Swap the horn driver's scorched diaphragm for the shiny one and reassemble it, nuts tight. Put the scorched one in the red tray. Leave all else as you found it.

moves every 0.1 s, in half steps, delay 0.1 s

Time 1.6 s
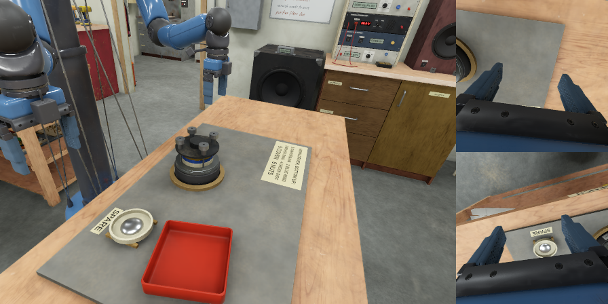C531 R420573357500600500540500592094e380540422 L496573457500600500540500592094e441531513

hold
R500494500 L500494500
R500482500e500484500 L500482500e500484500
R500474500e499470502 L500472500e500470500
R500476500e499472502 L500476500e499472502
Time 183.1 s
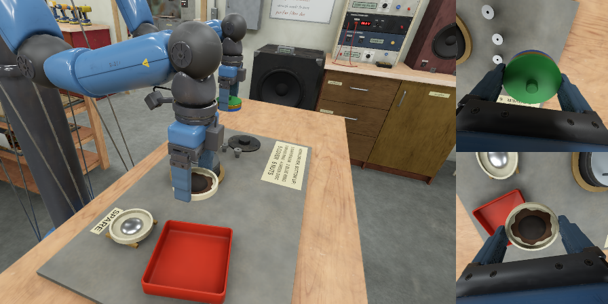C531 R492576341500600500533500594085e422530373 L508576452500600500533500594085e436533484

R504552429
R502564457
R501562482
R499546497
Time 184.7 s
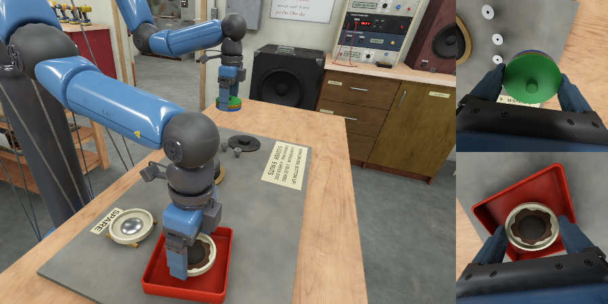C531 R493602327500600500534500594085e426526367 L508576452500600500533500594085e436533484

R500516500
R497512501500500500510
hold
hold
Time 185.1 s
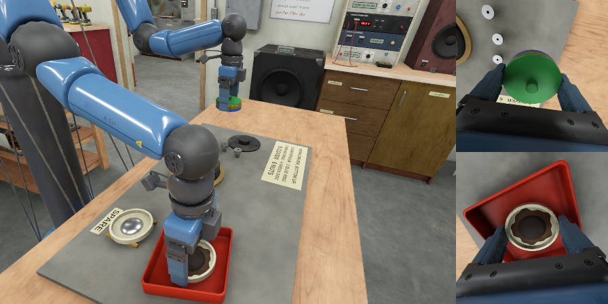C531 R493604327500600500534500594093e427525367 L508576452500600500533500594085e436533484

hold
R500500500
hold
hold
hold
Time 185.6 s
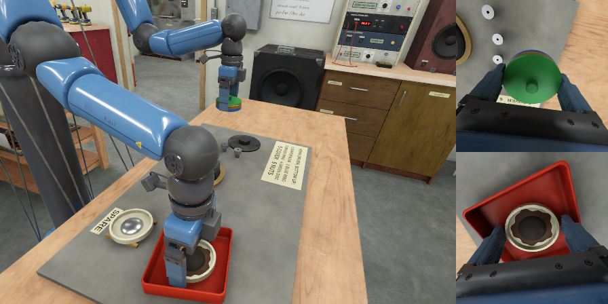C531 R493605327500600500534500594094e427525367 L508576452500600500533500594085e436533484

R500488500
R498474499
R497460501
R493452505
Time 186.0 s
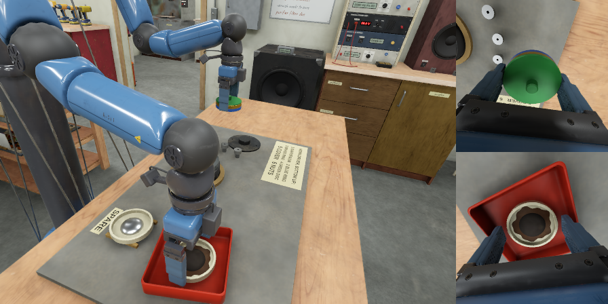C531 R493599326500600500534500594094e425526367 L508576452500600500533500594085e436533484

R469460517
R440474532
R421488542
R413496547
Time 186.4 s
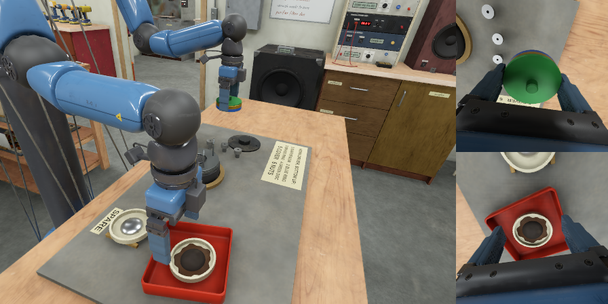C531 R482593333500600500534500594094e413534375 L508576452500600500533500594085e436533484

R411500546
R415502543
R427506539
R445508531
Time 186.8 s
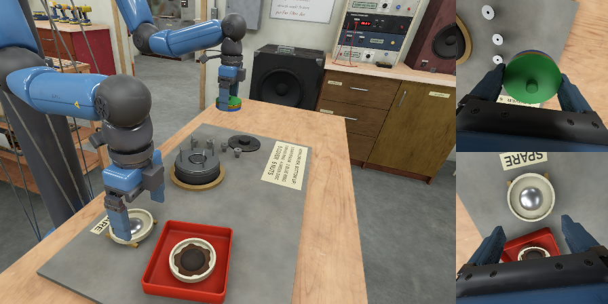C531 R463593342500600500534500594094e396540385 L508576452500600500533500594085e436533484

R469512517
R487516506
R495512501
hold
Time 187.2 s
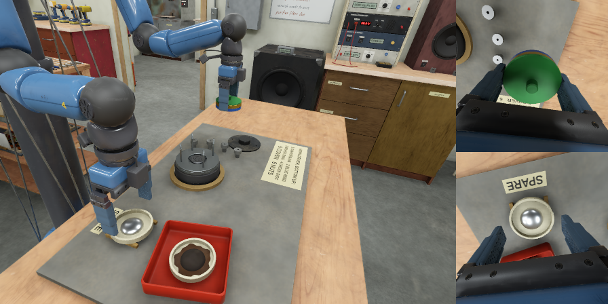C531 R459596345500600500534500594094e392541387 L508576452500600500533500594085e436533484

hold
hold
R500508500
R500518500501498498500
R500526500
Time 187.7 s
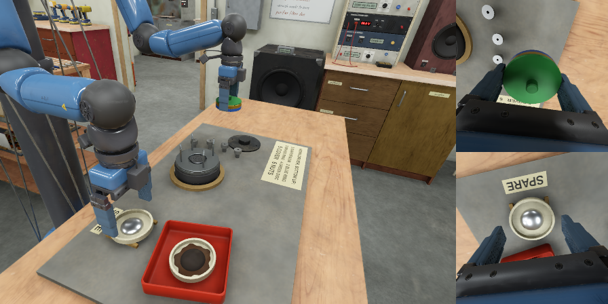C531 R459598344500600500534500594094e392541387 L508576452500600500533500594085e436533484

R500528500500500500500
R500524500
R500518500
R497510501
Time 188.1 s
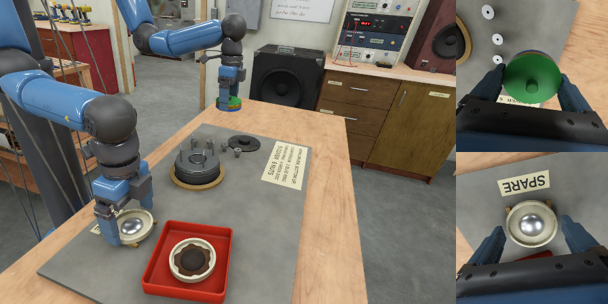C531 R459603344500600500533500594094e392541387 L508576452500600500533500594085e436533484

hold
hold
R500498500500500500496
hold
hold
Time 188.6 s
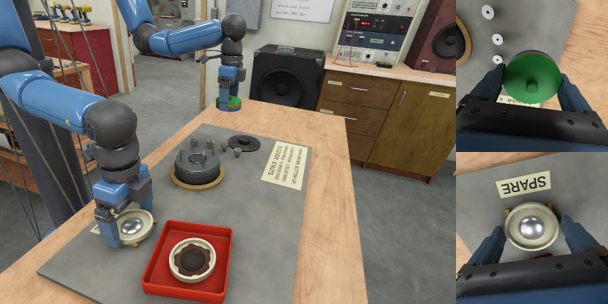C531 R459604344500600500534500594094e392541387 L508576452500600500533500594085e436533484

R500500500
R500500500500500500496
hold
R497498501500500500496
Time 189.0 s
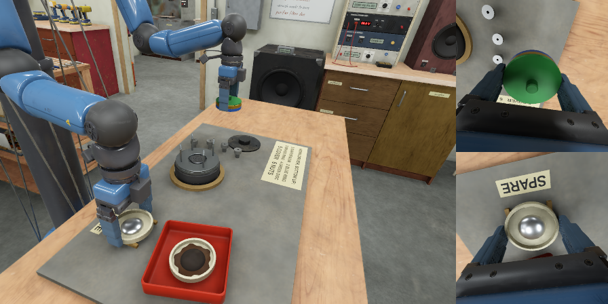C531 R459604344500600500533500594086e392541387 L508576452500600500533500594085e436533484

hold
R500500500
R500500500500500500496
hold
hold
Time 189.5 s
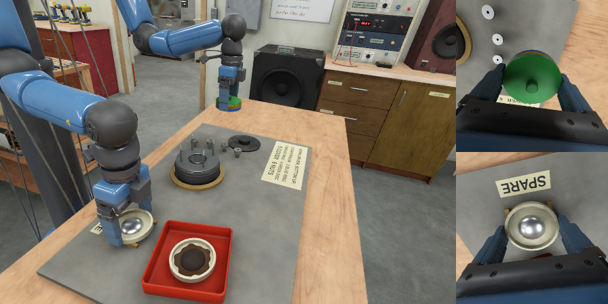C531 R459604344500600500533500594085e392541387 L508576452500600500533500594085e436533484

R500488500
R500474500
R503454506
R508440518
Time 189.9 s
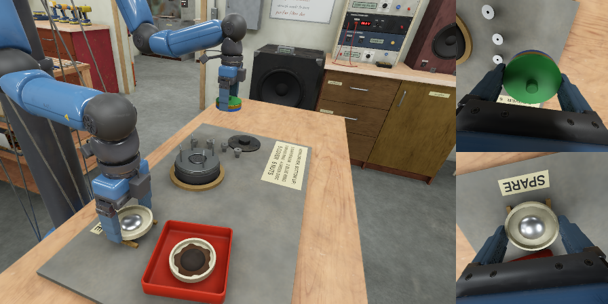C531 R459599345500600500534500594085e392541387 L508576452500600500533500594085e436533484

R520436537
R532438557
R537440568
R540444571
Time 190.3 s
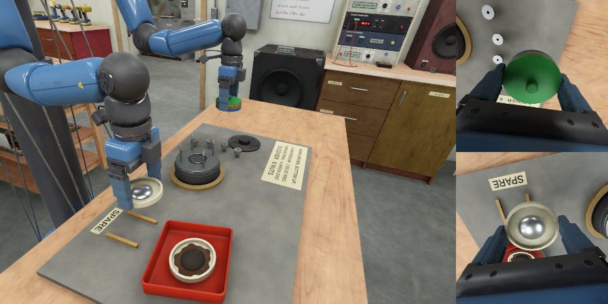C531 R466585356500600500533500594085e394541388 L508576452500600500533500594085e436533484

R541452574
R543462578
R544478583
R547492587
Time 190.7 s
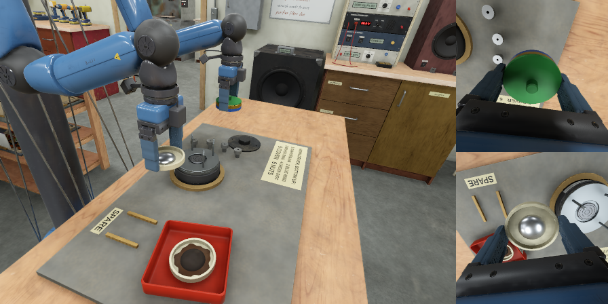C531 R477576376500600500534500594085e400540390 L508576452500600500533500594085e436533484

R548498585
R545498581
R539500569501500498500
R529502554
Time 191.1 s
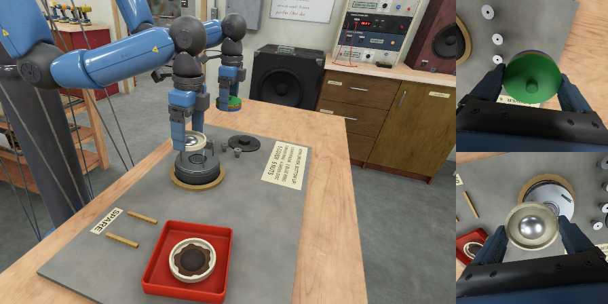C531 R485576392500600500534500594085e408538393 L508576452500600500533500594085e436533484

R516506532
R506512513
R502508504
hold
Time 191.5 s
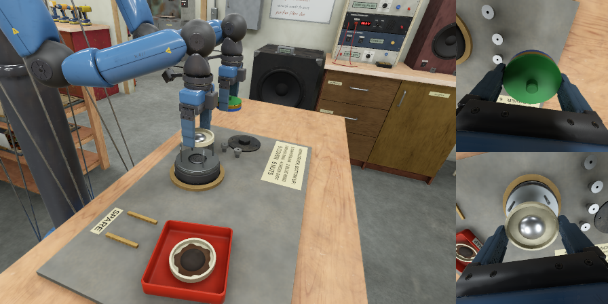C531 R488578396500600500534500594085e410537394 L508576452500600500533500594085e436533484

hold
hold
R498506499
R498512499
R498512499
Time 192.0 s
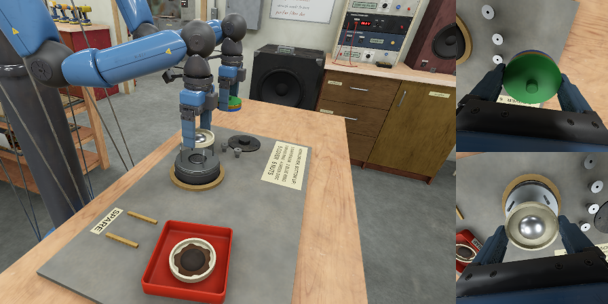C531 R488579396500600500534500594085e409537394 L508576452500600500533500594085e436533484

R499510502
R499506502
hold
hold
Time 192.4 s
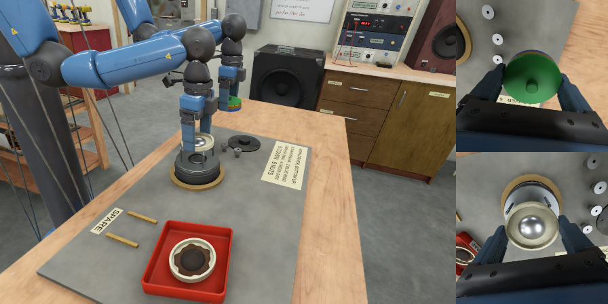C531 R488581396500600500534500594085e409537394 L508576452500600500533500594085e436533484

R498508499
R498518499
R500524500
R500526500
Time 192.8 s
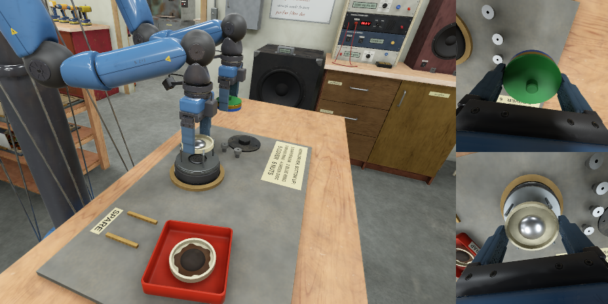C531 R488584396500600500534500594085e409537394 L508576452500600500533500594085e436533484

R500526500
R497526501
R497524501
R498520499
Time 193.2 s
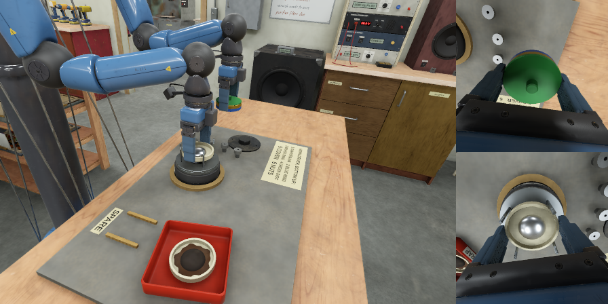C531 R488590396500600500534500594085e408538394 L508576452500600500533500594085e436533484

R500514500
R500510500
hold
hold
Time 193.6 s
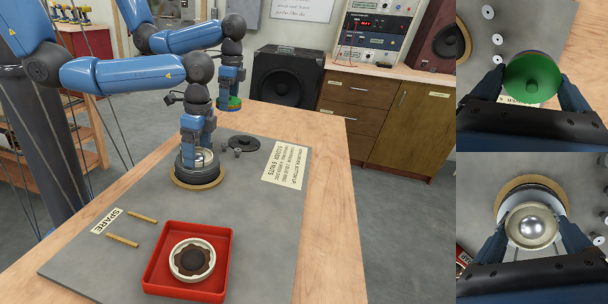C531 R488593396500600500533500594085e408538394 L508576452500600500533500594085e436533484

hold
R500500500500500500490
R500500500500500500510
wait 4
R497498501
hold
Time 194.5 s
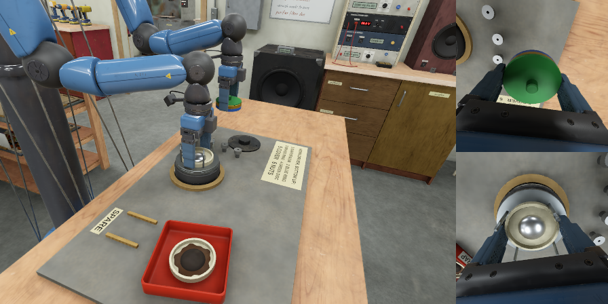C531 R488593396500600500534500594094e408538394 L508576452500600500533500594085e436533484

hold
R500500500
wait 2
R500486500
R500472500
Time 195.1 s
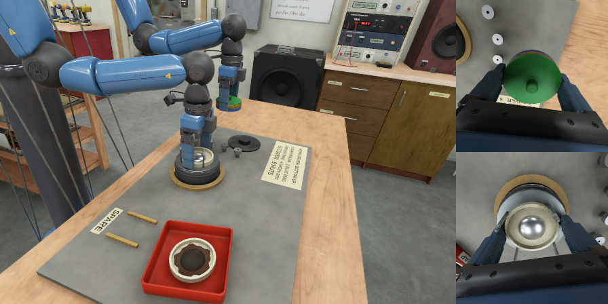C531 R488592396500600500533500594094e408538394 L508576452500600500533500594085e436533484

R498460499
R498448499 L499496497
R498442499 L494496487
R497444494 L488498472
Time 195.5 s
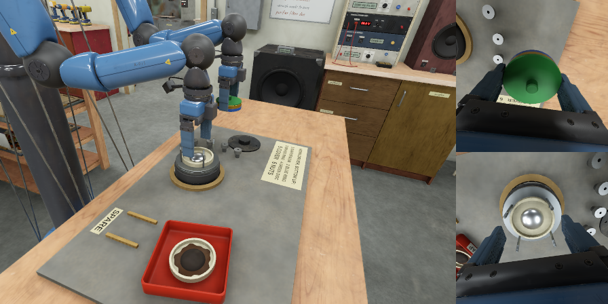C531 R488581396500600500533500594094e409537394 L507576450500600500533500594085e436533483

R486456464 L479498449
R474470432 L472496424
R466486411 L466496407500502500500
R463496403 L463496400
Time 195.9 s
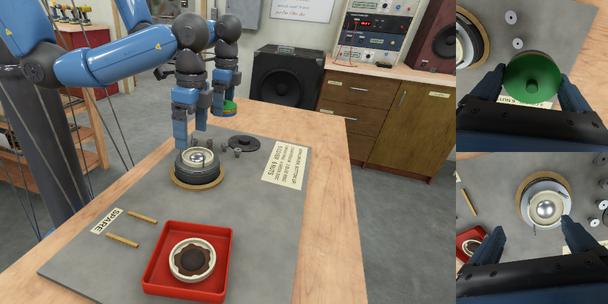C531 R482574380500600500534500594094e406538391 L501576432500600500534500594085e436532478

R464500401 L461498399
R463500403 L462496397
R463500403 L463496400
R463500403 L463496403
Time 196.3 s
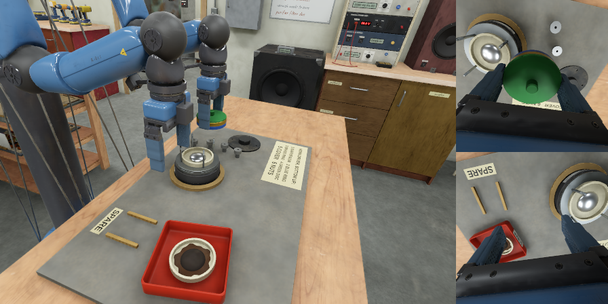C531 R475574361500600501533499594094e403539386 L493576412500600500534499594085e436528467

R465500404 L468498415
R466500407 L474500432
R471498419 L484506459
R477498436 L494512483
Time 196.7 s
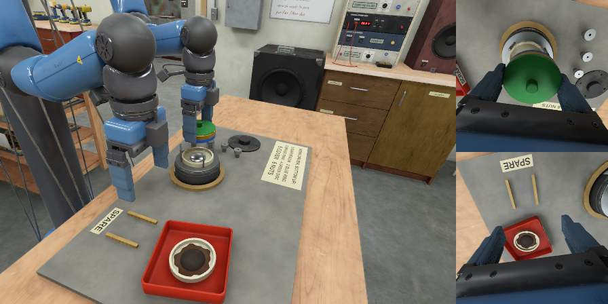C531 R468574341500600501533499594094e402538381 L488577397500600500534500594085e436524458

R484500459 L498508496
R491498476 L499502502
hold
hold
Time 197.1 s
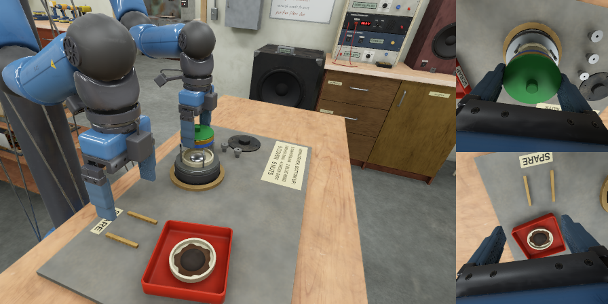C531 R465574334500600500534500594094e403538379 L488579396500600500534500594085e436524458

R498500499
R498500499
hold
hold
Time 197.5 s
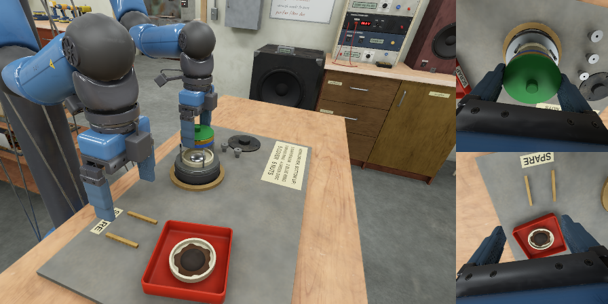C531 R465574334500600500534500594094e403538379 L488579396500600500534500594085e436524458

hold
hold
R499498502
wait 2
L500502500
L499508502
L499508502
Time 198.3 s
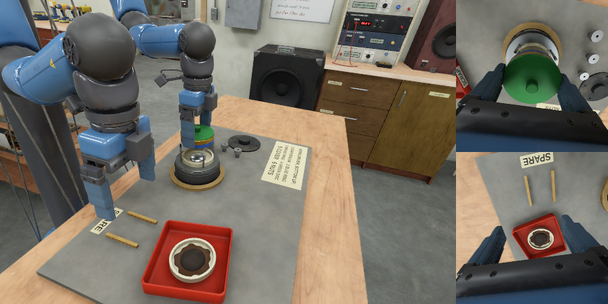C531 R465574334500600500534500594094e403538379 L488579396500600500534500594085e436524458

L500508500
L500504500
hold
hold
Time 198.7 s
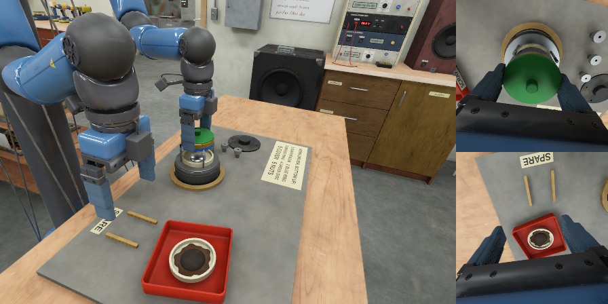C531 R465574334500600500534500594094e403538379 L488581396500600500534500594085e436524458

L498506499
L497516501
L500522500
L500526500
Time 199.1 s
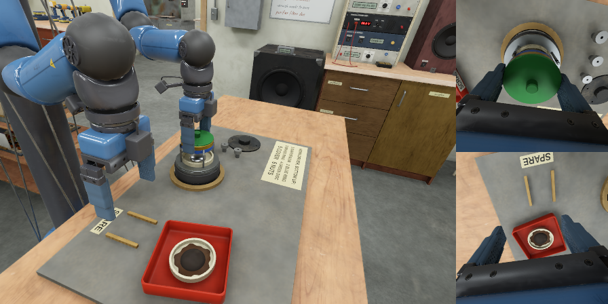C531 R465574334500600500534500594094e403538379 L487584396500600500534500594085e436524458

L500522500
L499518502
R499500502 L499514502
L500508500
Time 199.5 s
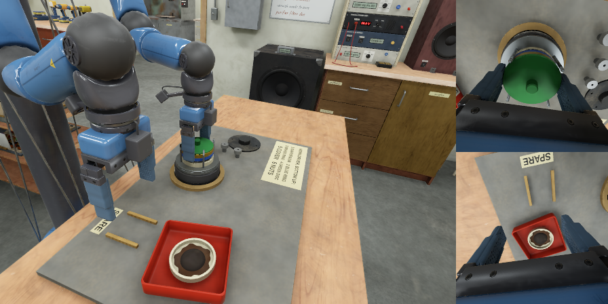C531 R465574334500600500534500594094e403538379 L488589396500600500534500594085e437524458

L500502500
hold
hold
hold
L499500502500498500510
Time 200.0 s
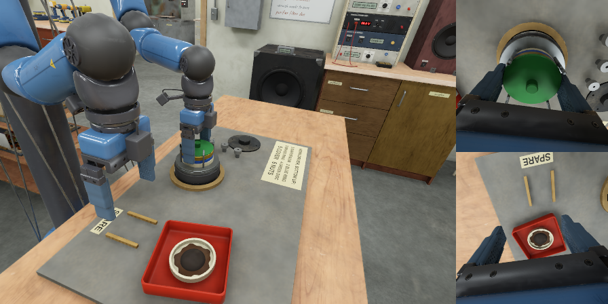C531 R465574334500600500534500594094e403538379 L488590396500600500534500594085e437523458

R500498500
hold
hold
hold
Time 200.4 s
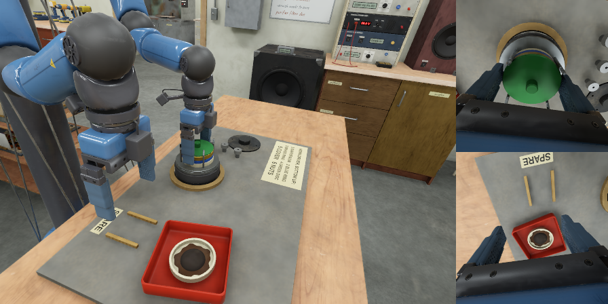C531 R465574334500600500534500594094e403538379 L488590396500600500533500594094e437524458

hold
L498496499
L498486499
L500474500
L500460500
